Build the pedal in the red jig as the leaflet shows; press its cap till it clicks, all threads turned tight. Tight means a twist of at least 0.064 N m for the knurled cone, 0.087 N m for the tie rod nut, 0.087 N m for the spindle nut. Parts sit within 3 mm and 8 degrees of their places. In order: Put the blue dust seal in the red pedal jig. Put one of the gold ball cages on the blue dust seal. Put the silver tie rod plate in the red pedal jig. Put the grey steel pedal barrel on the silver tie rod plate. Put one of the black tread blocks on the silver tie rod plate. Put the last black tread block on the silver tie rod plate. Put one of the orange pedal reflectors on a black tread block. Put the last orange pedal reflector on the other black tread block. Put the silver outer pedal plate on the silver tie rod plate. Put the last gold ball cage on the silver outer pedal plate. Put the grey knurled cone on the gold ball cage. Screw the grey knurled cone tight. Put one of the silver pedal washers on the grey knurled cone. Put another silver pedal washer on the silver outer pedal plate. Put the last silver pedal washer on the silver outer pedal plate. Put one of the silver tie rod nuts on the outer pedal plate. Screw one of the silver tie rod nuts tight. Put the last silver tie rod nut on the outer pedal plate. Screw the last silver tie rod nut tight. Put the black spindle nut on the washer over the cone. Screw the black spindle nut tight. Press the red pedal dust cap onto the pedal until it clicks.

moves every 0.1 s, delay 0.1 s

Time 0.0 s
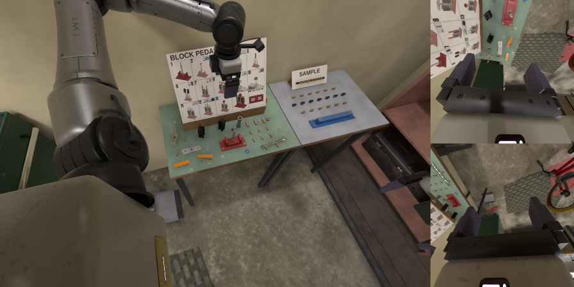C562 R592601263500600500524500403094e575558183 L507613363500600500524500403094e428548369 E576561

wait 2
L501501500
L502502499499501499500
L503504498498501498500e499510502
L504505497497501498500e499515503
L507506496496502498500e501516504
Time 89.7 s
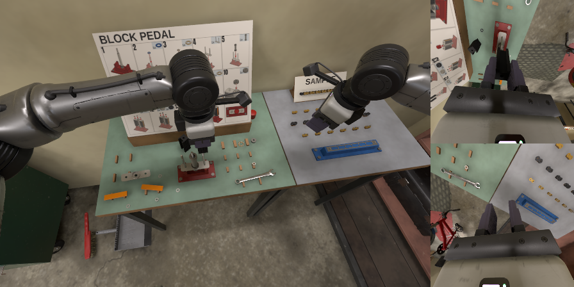C561 R565606323487598511564500577026e635566267 L491604309502600500515500401024e413561282 E492560

L501512500500501500500
L500510500
L500507500
L499504500
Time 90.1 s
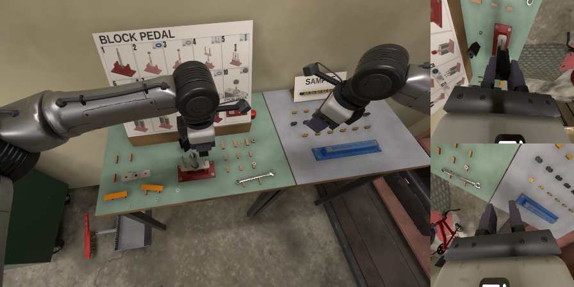C561 R565606323487598511564500577026e635566267 L491609309502600500513500401024e413564282 E492560

hold
hold
L500500500
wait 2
L500509500e500500500
L500519500
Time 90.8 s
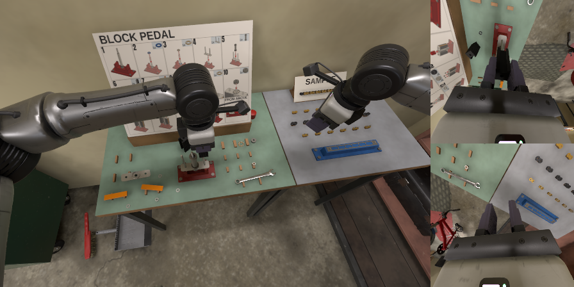C561 R565606323487598511564500577026e635566267 L491610309502600500513500401024e413565282 E492560

L500526500
L500529500
L500529500
L500527500
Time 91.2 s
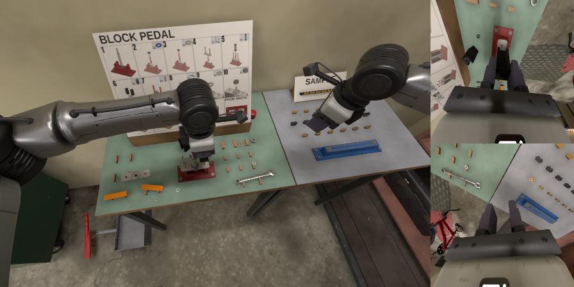C561 R566606323487598511564500577026e635566267 L491620309502600500513500401024e413569283 E492560

L500521500
L500513500
L499506500
hold
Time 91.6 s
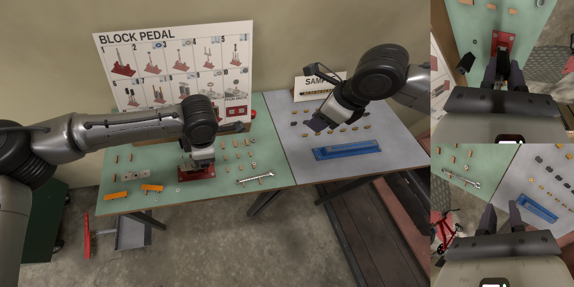C561 R565606323487598511564500577026e635566267 L491628309502600500513500401024e413574283 E492560

hold
L499501500500500500510
L499501500500500500505
hold
hold
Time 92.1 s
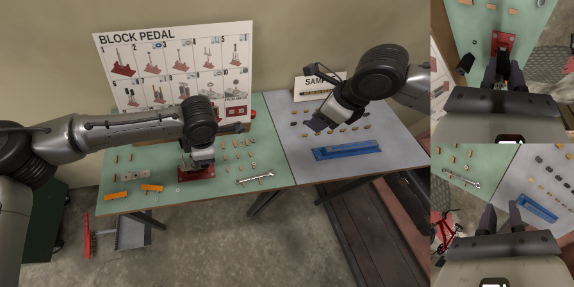C561 R566606323487598511564500577026e635566267 L491629309502600500513500401027e413575283 E492560

L500498500
L501490500
L501481501
L499473501
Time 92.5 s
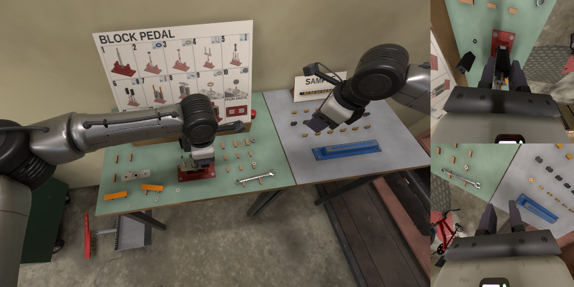C561 R566606323487598511564500577026e635566267 L491627309502600500513500401029e413574283 E492560

L497469503500498500504
L490474509500491501500e496482498
L483483517500483501500e491487496
L474498525500475501500e488496495
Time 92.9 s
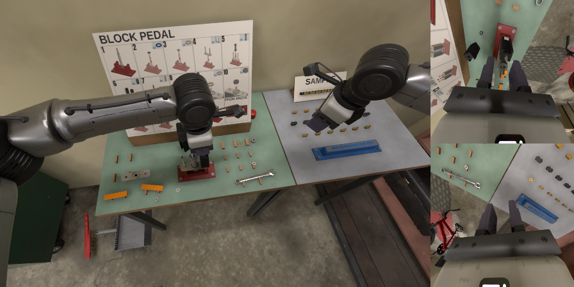C561 R566606323487598511564500577026e635566267 L488616312501600501522500402033e412568282 E492560

L468511530500469501500
L467518532499468501500
L470520530499471500500
L479524521500480500500
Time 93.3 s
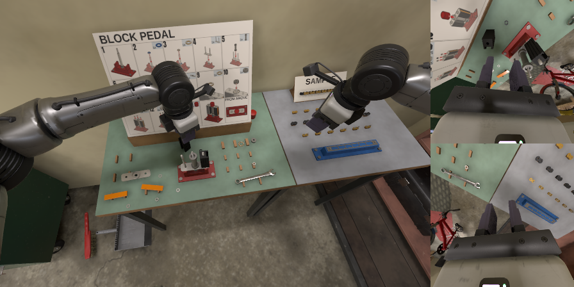C561 R565606323487598511564500577026e635566267 L476620324500600500560500420033e407568280 E492560

L488528512500488501500
L495526504
L499520501501499500500
L500511500
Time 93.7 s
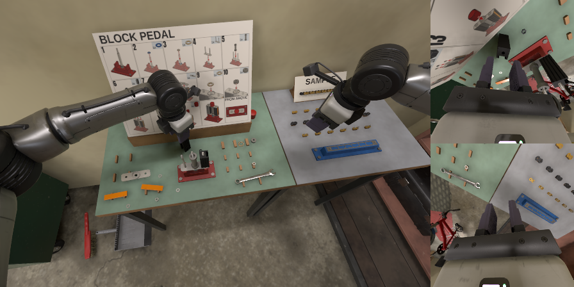C561 R566606323487598511564500577026e635566267 L471630329500600499572500431033e406575280 E492560

hold
L500500500500500500500
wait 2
L500506500e502501501
L500513500500501500500e502502501
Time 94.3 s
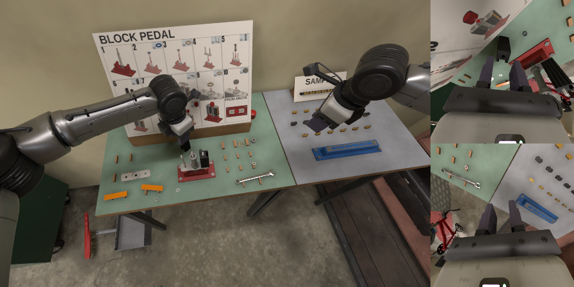C561 R565606323487598511564500577026e635566267 L471632329500600500572500431033e406576280 E492560

L501517500e503507501
L501515500
L500513500
L500513500
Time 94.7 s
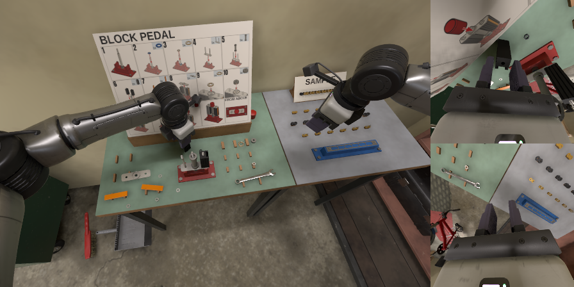C561 R565606323487598511564500577026e635566267 L471638329500600500571500430033e407579280 E492560

L500508500
hold
hold
L500499500500500500494
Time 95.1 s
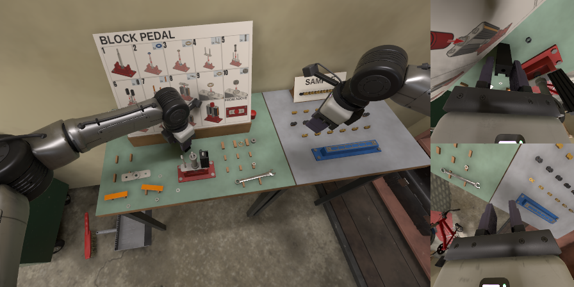C561 R565607323487598511564500577026e635566267 L471642329500600500571500430033e407581280 E492560

hold
L500500500
hold
L500500500500500500494
L500500500
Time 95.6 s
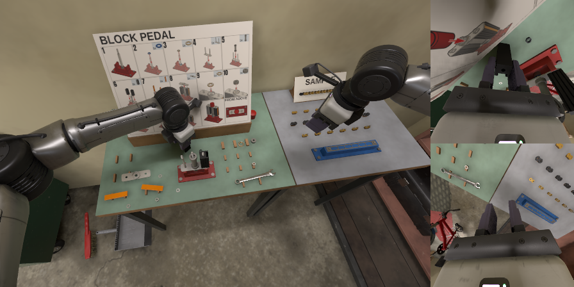C561 R565607323487598511564500577026e635566267 L471642329500600500571500430027e407581280 E492560

L500500500500500500494
hold
hold
hold
L500491500
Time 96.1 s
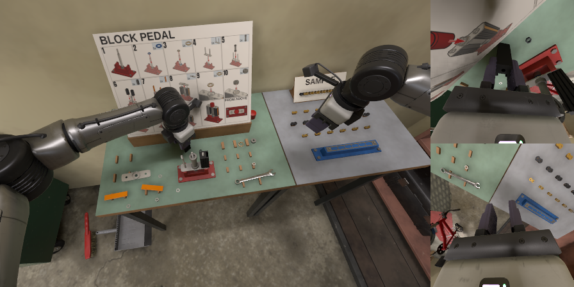C561 R565607323487598511564500577026e635566267 L471642329500600500571500430024e407581280 E492560

L500482500
L500473500
L500469499500501500500
L500467497500503500500e495479499
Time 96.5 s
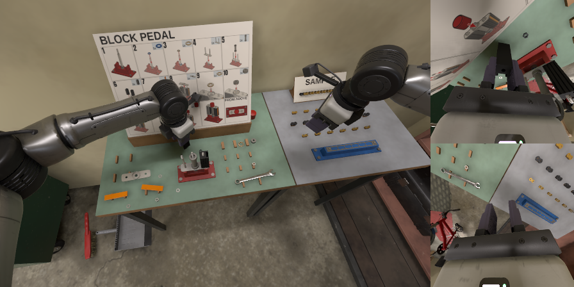C561 R565607323487598511564500577026e635566267 L471634329500600500571500430024e407578280 E492560

L500468492500507500500
L500467484500513500500
L502465476500520499500
L502466469500526499500
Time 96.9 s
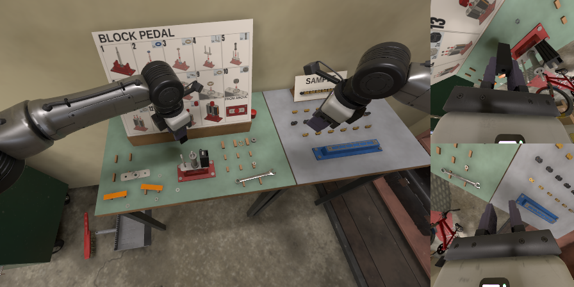C561 R565605323486598511564500577026e635565267 L471619324500600501561501421024e404569279 E492560

L502467465501529499500
L502470467500527499500
L503475472500523499500
L502487481500516500500e495490496
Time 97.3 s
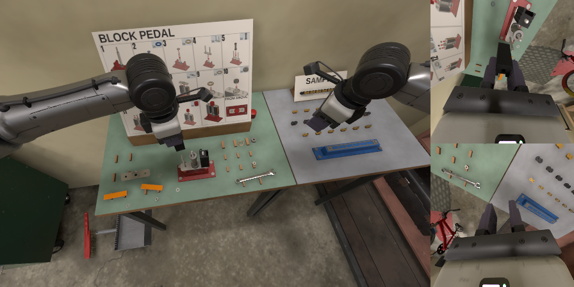C561 R565605323486598511564500577026e635565267 L472605311502600501526501404024e398562275 E492560

L501497489500510500500
L501501495
hold
L500500500
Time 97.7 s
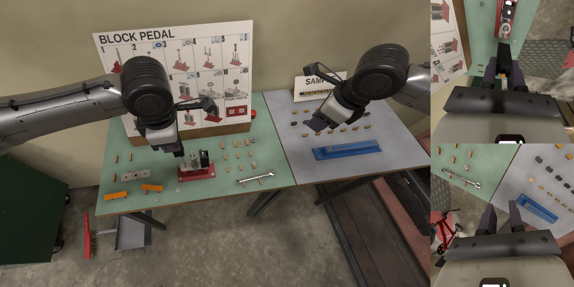C561 R565606323487598511564500577026e635566267 L473604306502600501514501401024e396561274 E492560

hold
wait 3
L500507501
L501514501499501501500
L501515500
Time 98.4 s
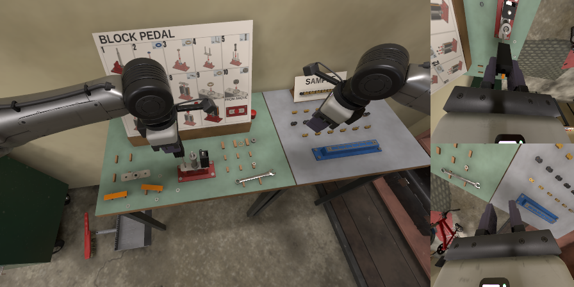C561 R565606323487598511564500577026e635566267 L473606307502600501514501401024e396561274 E492560

L501511500
L500506500
hold
hold
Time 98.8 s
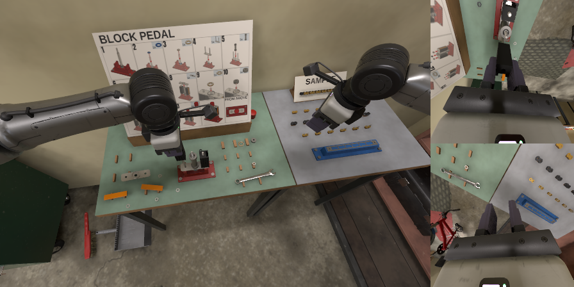C561 R565606323487598511564500577026e635566267 L473610307502600500513500401024e397564275 E492560

hold
L500509500
L500519500
L500527500
L500529500
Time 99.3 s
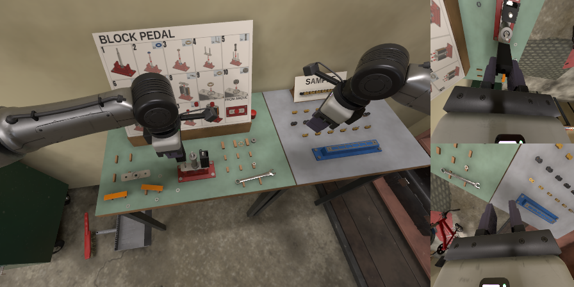C561 R565606323487598511564500577026e635566267 L473614307501600500513500401024e397566275 E492560

L500529500
L500527500
L500520499
L500513499
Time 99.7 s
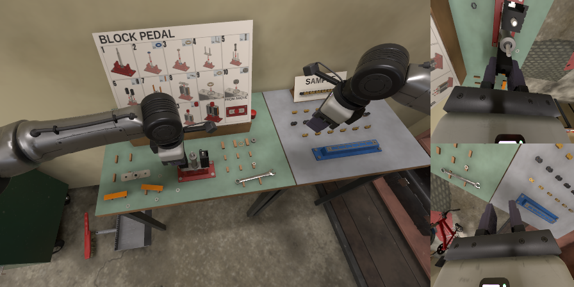C561 R565606323487598511564500577026e635566267 L473626307502600500513500401024e397573275 E492560

L500506500
hold
hold
L500501500500500500510
L500501500500500500505
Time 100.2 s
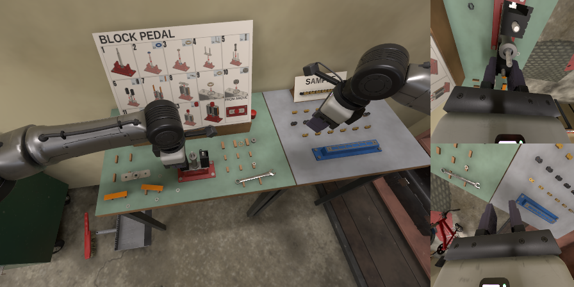C561 R565606323487598511564500577026e635566267 L473629306502600500513500401024e397575275 E492560

hold
L500501500
L500495500
L500485500e499487500
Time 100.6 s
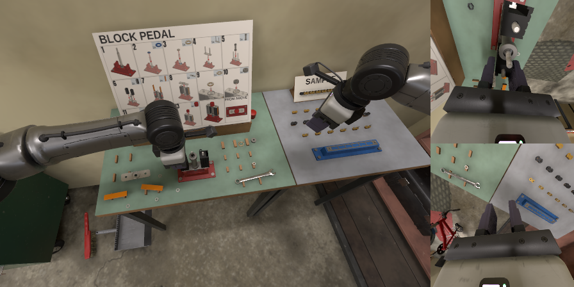C561 R565606323487598511564500577026e635566267 L473629307502600500513500401029e397575275 E492560

L497477499500494502500
L493475496499483505500
L489484491497471507496
L486497488496461509500
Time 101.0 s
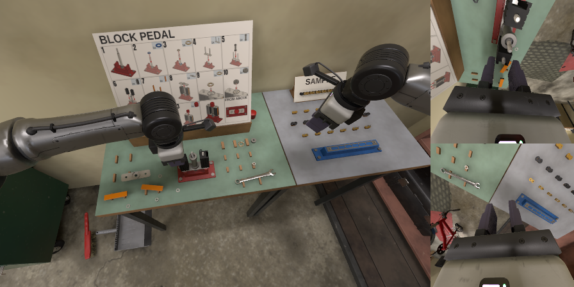C561 R565606323487598511564500577026e635566267 L472622306498600500524500403029e397569275 E492560

L485508487493455511500
L485511487491453510500e498502499
L486511488489453508500e495503497
L486510489488453507500
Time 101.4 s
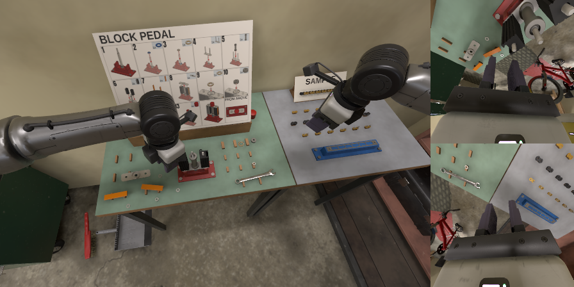C561 R566606323487598511564500577026e635566267 L466623301488598486575500434025e396569275 E492560

L486511491487452505500
L487510492487452502500
L487510494487453500500
L486511495487453498500e472512478
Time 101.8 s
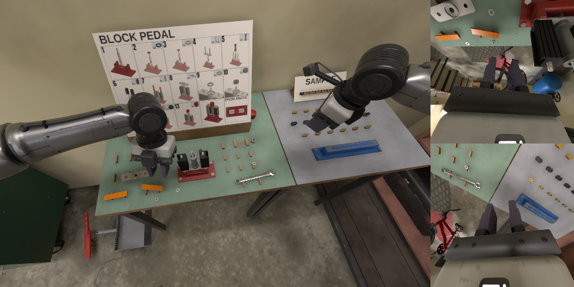C561 R566606323487598511564500577026e635566267 L460627297499593463600500498025e391573271 E492560

L485511496488453495500e469513473
L484511496489453493500e465512467
L484511497490453491500
L483511498492453490500
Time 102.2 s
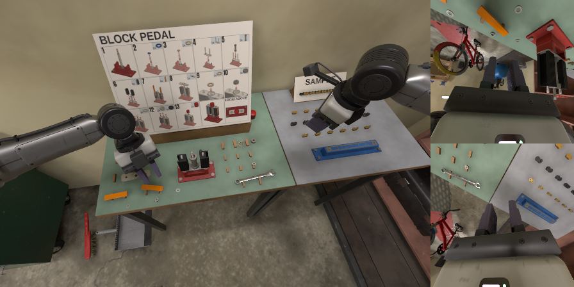C561 R565606323486598511564500577026e635566267 L454631295533585458579500561025e378578261 E492560

L482511498494454489500
L482514499496457489500
L486516499497468491500
L493518499499483495500
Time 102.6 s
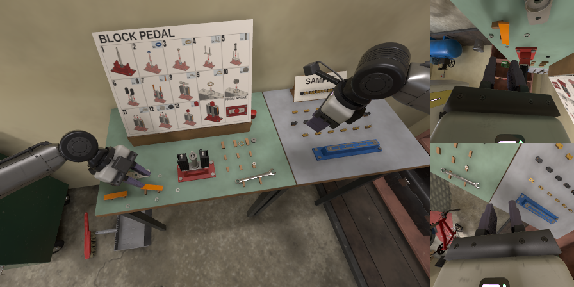C561 R565606323486598511564500577026e635566267 L447636294566574484524500597025e364584242 E492560

L499515500
L501508501
hold
hold
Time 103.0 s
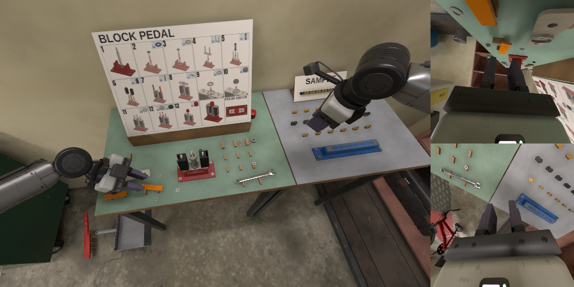C561 R566606323487598511564500576026e635566267 L445642294571570493509500600025e362587237 E492560

L499500500
hold
hold
L500508499
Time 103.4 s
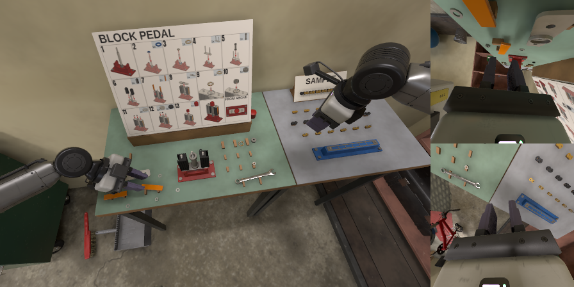C561 R565606323487598511564500577026e635566267 L445642294570571493510500600025e362587237 E492560

L500515499e502503502
L500518499
L500514500
L500509500
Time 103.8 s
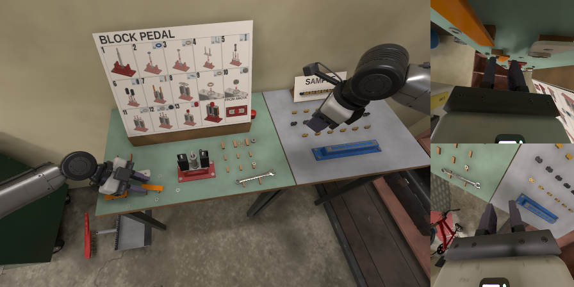C561 R565606323487598511564500577026e635566267 L445648294570571493510500600025e363588237 E492560

hold
hold
L500500500500499500496
hold
hold
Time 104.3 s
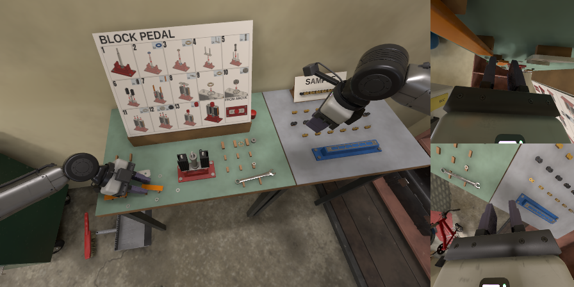C561 R565606323487598511564500577026e635566267 L445649294571571494509500600025e363589237 E492560

hold
L500500500500500500496
hold
L500500499500500500496
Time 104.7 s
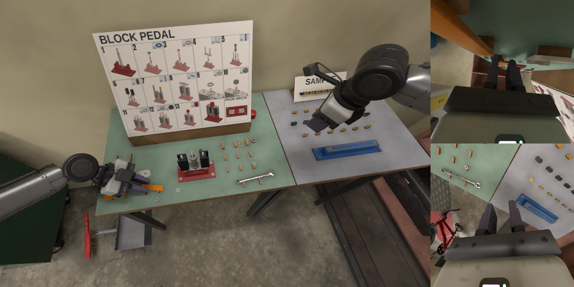C561 R565606323487598511564500577026e635566267 L445649294571571494509500600017e363589237 E492560

hold
L500500500
hold
L500500500500500500496
L500500500
hold
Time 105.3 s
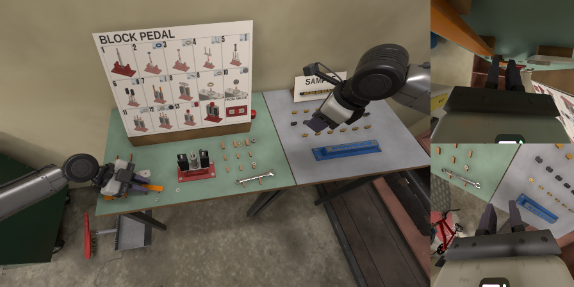C561 R565606323487598511564500577026e635566267 L445649294571571494509500600015e363589237 E492560

L500498500
L500491500
L500481500
L500472501500501501500
L501467502500503501500
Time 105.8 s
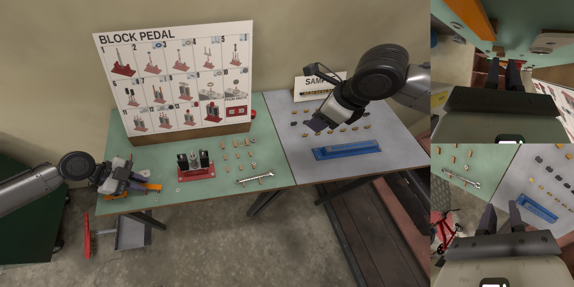C561 R565606323487598511564500577026e635566267 L445644294570571494509500600015e362588237 E492560

L502466506500509504500
L505468510501517507500
L511472517504528511500e524480543
L516477521506536515500
